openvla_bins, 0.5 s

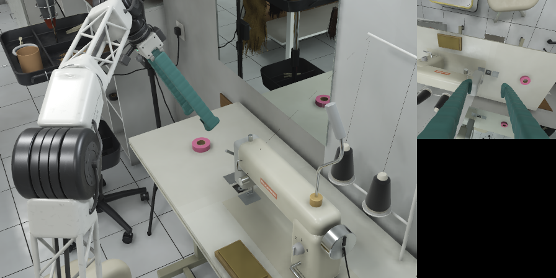R -27 -75 1508, 48 62 62, -50 -39 77, 104. Camera 1155, -6 -81 -59

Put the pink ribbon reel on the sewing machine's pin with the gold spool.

107 122 221 139 136 113 139
